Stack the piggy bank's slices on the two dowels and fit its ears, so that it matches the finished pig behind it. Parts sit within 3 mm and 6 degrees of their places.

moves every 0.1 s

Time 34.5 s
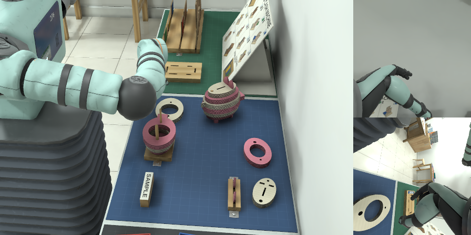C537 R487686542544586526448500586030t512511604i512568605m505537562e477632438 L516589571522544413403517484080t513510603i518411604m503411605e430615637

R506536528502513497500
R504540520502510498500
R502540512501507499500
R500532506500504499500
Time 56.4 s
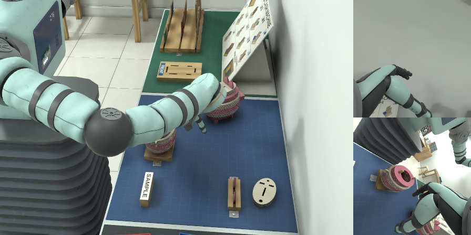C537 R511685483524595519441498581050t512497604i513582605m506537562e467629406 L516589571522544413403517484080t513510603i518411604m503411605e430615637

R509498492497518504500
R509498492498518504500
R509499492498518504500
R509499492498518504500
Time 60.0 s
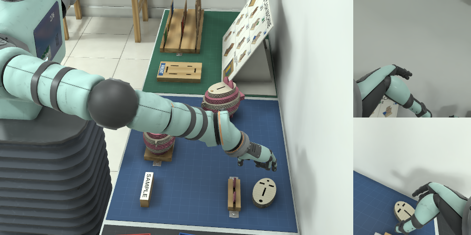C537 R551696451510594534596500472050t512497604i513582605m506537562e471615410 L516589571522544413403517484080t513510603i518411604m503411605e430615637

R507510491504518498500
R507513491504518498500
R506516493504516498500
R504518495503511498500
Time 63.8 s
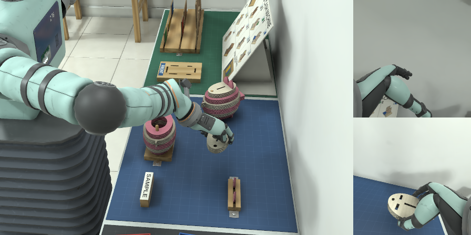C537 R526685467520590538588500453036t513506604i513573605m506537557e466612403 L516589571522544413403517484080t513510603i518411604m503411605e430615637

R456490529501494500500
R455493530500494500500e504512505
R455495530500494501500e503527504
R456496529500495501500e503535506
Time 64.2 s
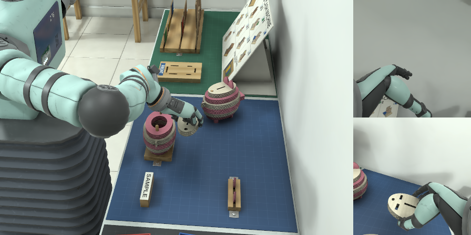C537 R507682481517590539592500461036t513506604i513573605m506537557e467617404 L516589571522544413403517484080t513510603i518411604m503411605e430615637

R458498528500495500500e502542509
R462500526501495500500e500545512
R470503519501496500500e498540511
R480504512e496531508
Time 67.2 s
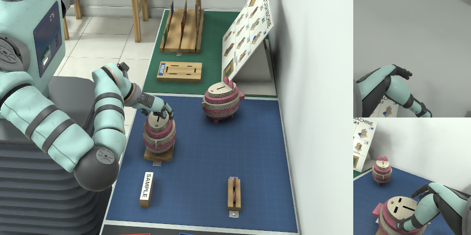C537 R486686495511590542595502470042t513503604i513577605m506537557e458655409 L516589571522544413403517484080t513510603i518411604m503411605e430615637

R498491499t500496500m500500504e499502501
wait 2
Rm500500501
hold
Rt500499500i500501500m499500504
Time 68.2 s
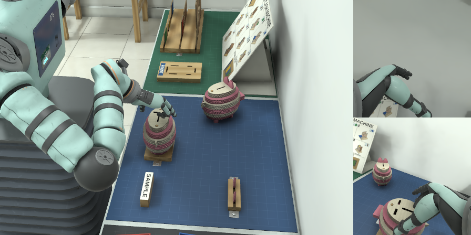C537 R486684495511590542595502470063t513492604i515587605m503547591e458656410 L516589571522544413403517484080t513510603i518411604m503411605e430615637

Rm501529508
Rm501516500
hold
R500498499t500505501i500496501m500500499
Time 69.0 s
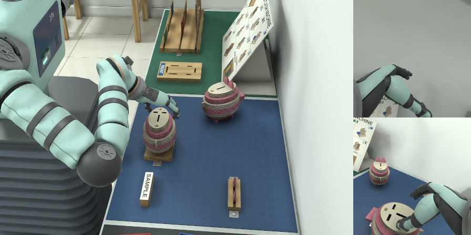C537 R489682493510593537596501471062t513503605i517576605m504579605e461651409 L516589571522544413403517484080t513510603i518411604m503411605e430615637

R530492481484497505500t500513500i500488500m500488500
R532495479483497504500t500514500i500488500m500488500
R532498478482496504500t500512500i500488500m500488500
R532500478482496504500t500503500i500495500m500490500
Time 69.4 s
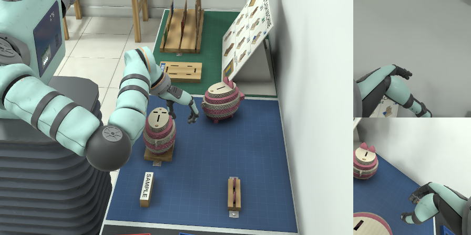C537 R503680484502599513597501476033t513518605i517562605m504564605e466641410 L516589571522544413403517484080t513510603i518411604m503411605e430615637

R532502479482496503500t500503500i500496500m500495500
R532504479482496502500t500501500m499500500
R532506479482497502500t500505499i500496499m500500499
R532509479482497502500t500500499i501500500m500500501
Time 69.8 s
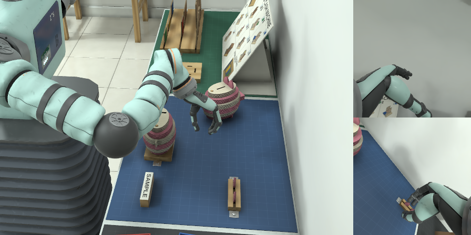C537 R519682472496598482598501482022t513522604i517556605m503557605e470636415 L516589571522544413403517484080t513510603i518411604m503411605e430615637

R532514479482496502500t500504499i500498500m500498500
R531519479482496502500
R528525480484496501500t500499501i500500501
R524531483486497500500t500498501i500501500
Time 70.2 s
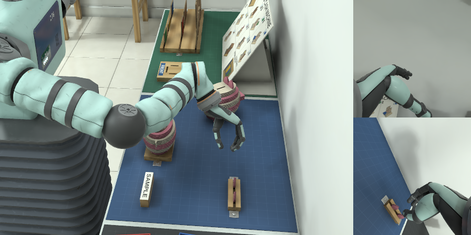C537 R533691463493590456599501487018t513525604i518554605m503556605e472638422 L516589571522544413403517484080t513510603i518411604m503411605e430615637

R515529489490498499500
R506523495
R501514498499499499500
R499505499
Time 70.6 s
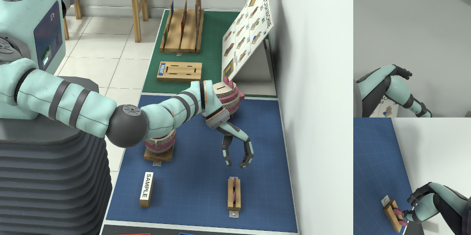C537 R538700459494585448599500489020t512523605i518555605m503556605e472642428 L516589571522544413403517484080t513510603i518411604m503411605e430615637

hold
hold
R498504496
R498510493
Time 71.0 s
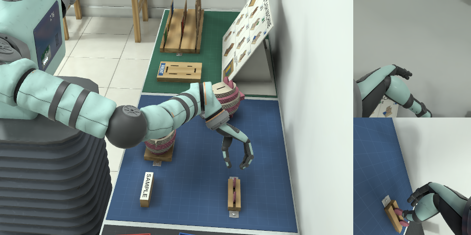C537 R538701459495585448599500489020t512523605i518555605m503556605e472643428 L516589571522544413403517484080t513510603i518411604m503411605e430615637

R498512491
R498513490
R497513490
R498511492
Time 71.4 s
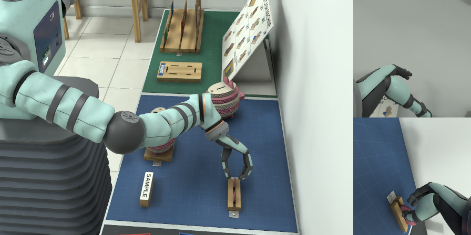C537 R538708455495585448599500489020t512523605i518555605m503556605e471646426 L516589571522544413403517484080t513510603i518411604m503411605e430615637

R498506495
R498501498500500501500e502497501
Re502496501
hold
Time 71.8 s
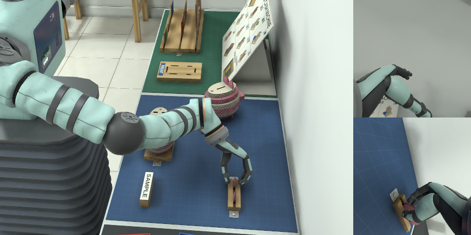C537 R537710454494585448599500489020t512523605i518555605m503556605e471646426 L516589571522544413403517484080t513510603i518411604m503411605e430615637

Rt500503500i500498500m500498500
Rt500506500i500496500m500496500
Ri500496500m500496500
Rt500505500i500495500m500495500
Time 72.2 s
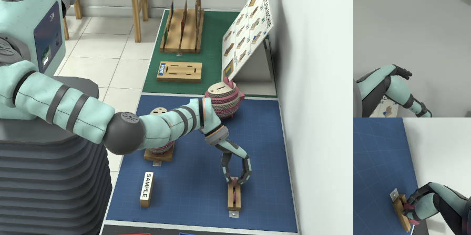C537 R537710454494585448599501489014t513526605i518553605m503553605e471645426 L516589571522544413403517484080t513510603i518411604m503411605e430615637

Rt500505500i500495500m500495500
Rt500505500i500495500m500495500
Rt500505500i500495500m500495500
Rt500502500i500495500m500495500
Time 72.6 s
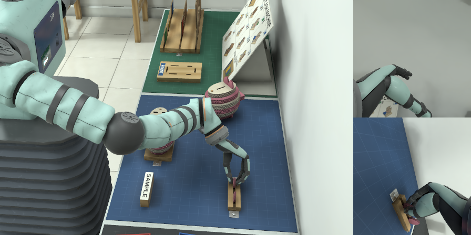C537 R537710454494585448599501489004t513531605i518547606m503547605e471645426 L516589571522544413403517484080t513510603i518411604m503411605e430615637

Rt500504499i500498499m500500499
Rt501506498i500498498m500500499
R499498499
R499491499
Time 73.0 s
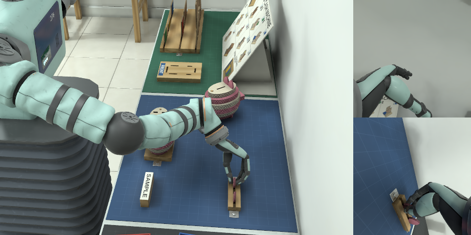C537 R537710454494585448599501489003t513532605i518547605m503548605e471645426 L516589571522544413403517484080t513510603i518411604m503411605e430615637

R499483499t500504498
R497474501500498499500
R494467503500496500500
R489462508500491500500
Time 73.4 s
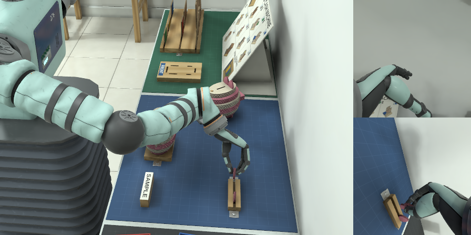C537 R536700455496585448600500492003t513532604i518547605m503548605e471641422 L516589571522544413403517484080t513510603i518411604m503411605e430615637

R483460514500486500500e500479482
R479466517500483500500
R479473518500482500500
R479479518500482501500
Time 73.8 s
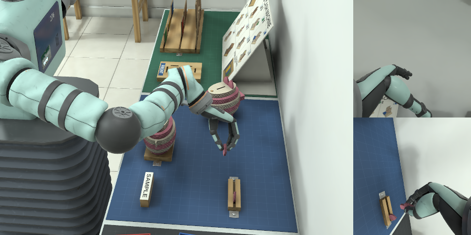C537 R529686462510585448599499517003t513532604i518547605m503548605e470634414 L516589571522544413403517484080t513510603i518411604m503411605e430615637

R479482518500482501500
R479485518500482500500
R478488518500483500500
R478490518500482501500
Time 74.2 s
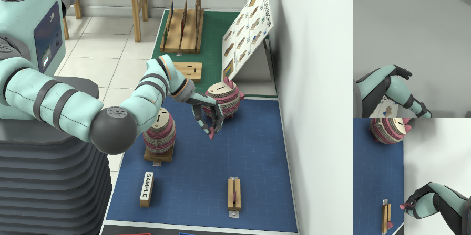C537 R520679471523585452590500543003t513532604i518547605m503548605e469630410 L516589571522544413403517484080t513510603i518411604m503411605e430615637

R479491517501482501500
R479492517501482500500
R479493517500482500500
R479495517500482500500
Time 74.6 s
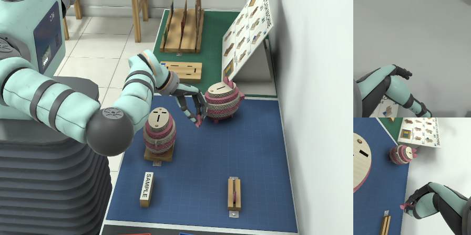C537 R512676479535585461575500567003t513532604i518547605m503548605e468629407 L516589571522544413403517484080t513510603i518411604m503411605e430615637

R479496517500482501500
R479496517500482501500t501503499m501498499e499495498
R479497517500482500500e500495499
R479499517501482500500
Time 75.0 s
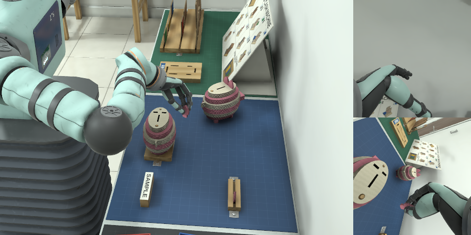C537 R504675486543585470556500583003t513532604i518547605m503547605e467628406 L516589571522544413403517484080t513510603i518411604m503411605e430615637

R480500516501482500500
R480501516500483500500
R480502516500483501500
R481504516500483501500
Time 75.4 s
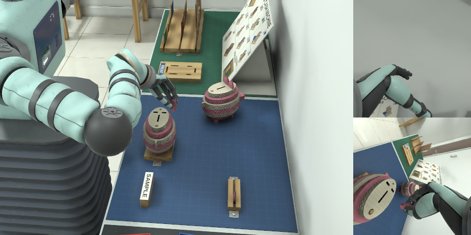C537 R494676495550585485529500596003t513532604i518547605m504547605e467628407 L516589571522544413403517484080t513510603i518411604m503411605e430615637

R483507514500485500500
R486509510501489500500
R491509506501492500500
R495506503
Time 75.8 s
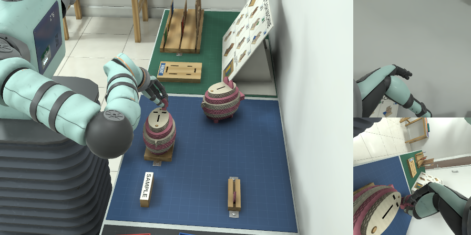C537 R489679501552585493512500599003t513532604i518547605m504547605e467631407 L516589571522544413403517484080t513510603i518411604m503411605e430615637

hold
R499499499
hold
hold
R499500498499498498500
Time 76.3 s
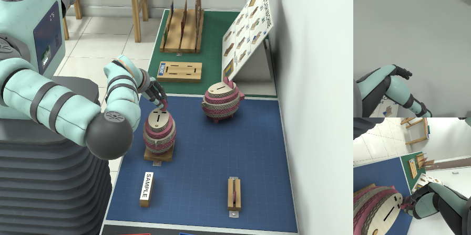C537 R489681501552585495510500600003t513532604i518547605m504547605e467632408 L516589571522544413403517484080t513510603i518411604m503411605e430615637

R499502498498497497500
R499504499
R499504499500500499500
R499503499
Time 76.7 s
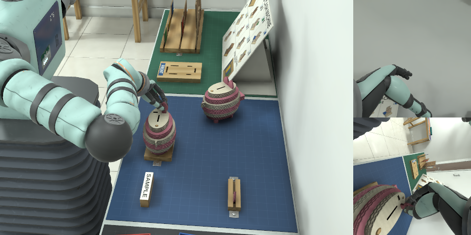C537 R489683501555584494508501600003t513532604i518547605m504547605e467633408 L516589571522544413403517484080t513510603i518411604m503411605e430615637

R499502500
hold
hold
hold
R498503499
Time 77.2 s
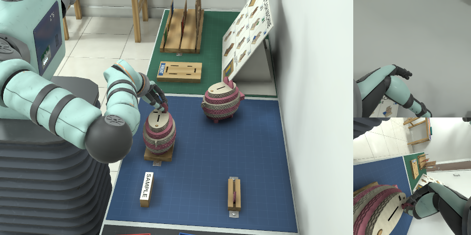C537 R489684501555583495508501600003t513532604i518547605m504547605e467634408 L516589571522544413403517484080t513510603i518411604m503411605e430615637

R498506499501500499500
R499504499
R499501499500500499500
hold
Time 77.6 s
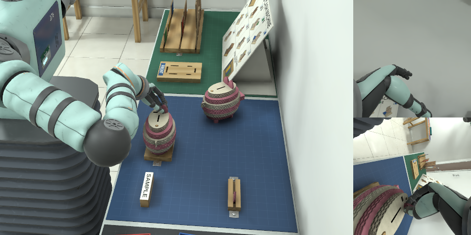C537 R489685501556583495508500600003t513532604i518547605m504547605e466636407 L516589571522544413403517484080t513510603i518411604m503411605e430615637

hold
Ri500499500
R499500498500500501500t500501500m500499500
Rt500499500i500501500m500501500
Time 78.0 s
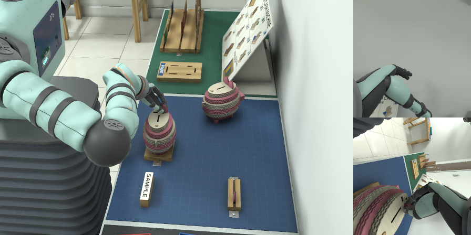C537 R489685501555583495508500600003t513531604i518547605m504547605e466636407 L516589571522544413403517484080t513510603i518411604m503411605e430615637

R500498499t500499500i500502500m500502500
R500491499499500499500t500498500i500503500m500503500
R500482498500501499500t500497500i500503500m500503500
R503477494500505500500t500494500i500506500m500506500
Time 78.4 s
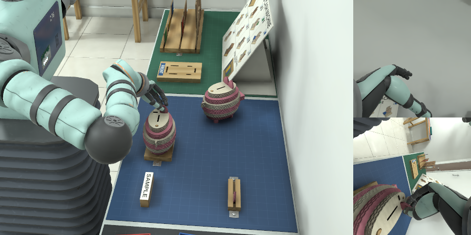C537 R489682501556583495508501600008t513529604i518549605m504550605e467633407 L516589571522544413403517484080t513510603i518411604m503411605e430615637

R508476489500509500500t500494500
R513482484500514500500m500504500
R517490481500517500500
R519495479500518500500i500501500
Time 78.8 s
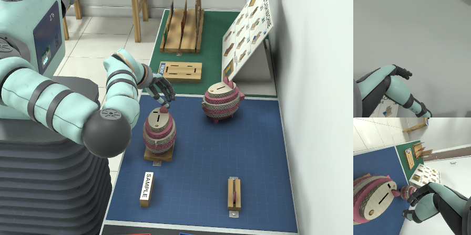C537 R495675494553583484528501596019t513524604i518554605m504555605e467629405 L516589571522544413403517484080t513510603i518411604m503411605e430615637

R518496478500518500500e499495498
R518498479501518500500
R518499479501518500500
R518500479500518500500
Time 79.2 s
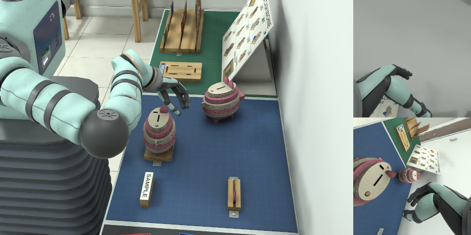C537 R503674485546584471553500585019t513523604i518555605m504555605e466628404 L516589571522544413403517484080t513510603i518411604m503411605e430615637

R518500479500518500500
R518501479500518500500
R519502479500518500500
R519502479500518500500
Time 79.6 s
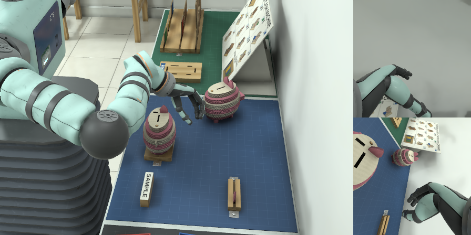C537 R511675476537584461572501570019t513523604i518555605m504555605e466628404 L516589571522544413403517484080t513510603i518411604m503411605e430615637

R518503479500518500500
R518504479500518500500
R518506479501518500500
R518507479501518499500
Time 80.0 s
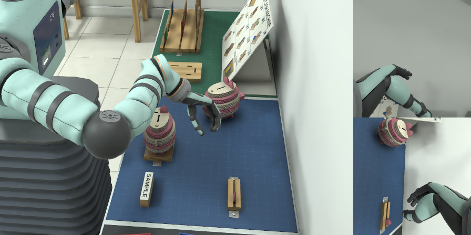C537 R520678466523585452590501544019t513523604i518555605m504555605e467630406 L516589571522544413403517484080t513510603i518411604m503411605e430615637

R518508479500518499500
R519510478500518500500e504503509
R519512478500518500500
R518516479500518499500
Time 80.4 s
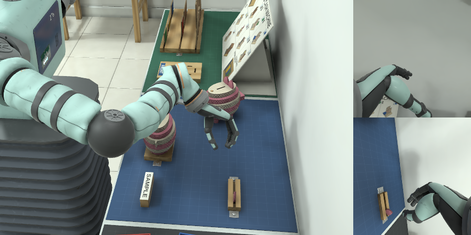C537 R529683456508585448599501517019t513523604i518555605m504555605e468632409 L516589571522544413403517484080t513510603i518411604m503411605e430615637

R518521478500517499500
R517527480501515499500
R513531484501513499500
R508528490500508499500
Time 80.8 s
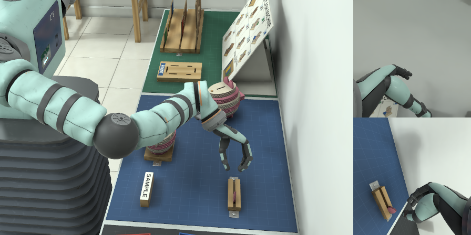C537 R535693449497585448600500495019t513523604i518555605m504555605e469638415 L516589571522544413403517484080t513510603i518411604m503411605e430615637

R503521495500503500500
R499511498500501500500
hold
hold
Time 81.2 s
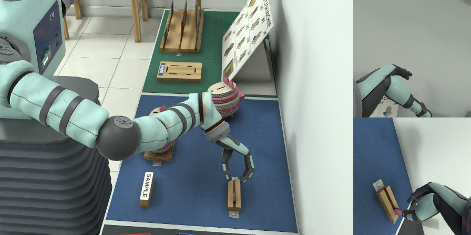C537 R537701447494585448599500489019t513523604i518555605m504555605e469642417 L516589571522544413403517484080t513510603i518411604m503411605e430615637

hold
R499504496
R499510492
R498513491
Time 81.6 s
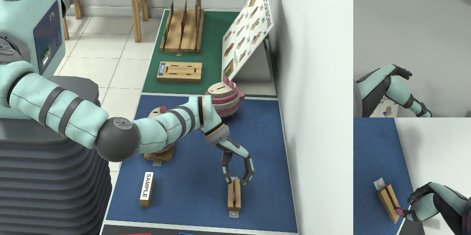C537 R537703446494585448599500489019t513523604i518555605m504555605e468643417 L516589571522544413403517484080t513510603i518411604m503411605e430615637

R498513490e498503498
R498513490e499502498
R498511492
R498505495
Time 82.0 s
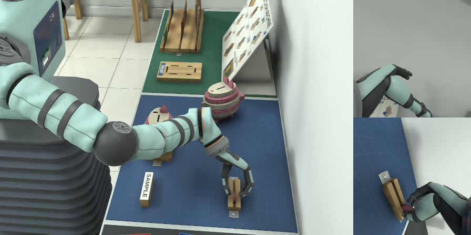C537 R536710442494585448599500490019t513523604i518555605m504555605e468644416 L516589571522544413403517484080t513510603i518411604m503411605e430615637

R499500498
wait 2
Rt500503500i500499500m500498500
Rt500505500i500497500m500496500
Rt500505500m500496500
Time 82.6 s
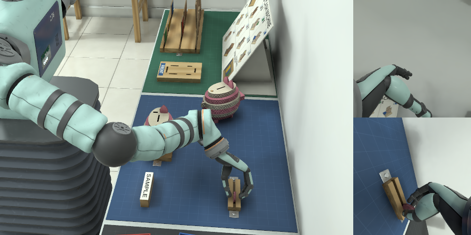C537 R536710441494585448599500490016t513526604i518554605m504553605e467644416 L516589571522544413403517484080t513510603i518411604m503411605e430615637

Rt500505500i500497500m500496500
Rt500504500i500497500m500496500
Rt500504500i500496500m500496500
Rt500504500m500495500
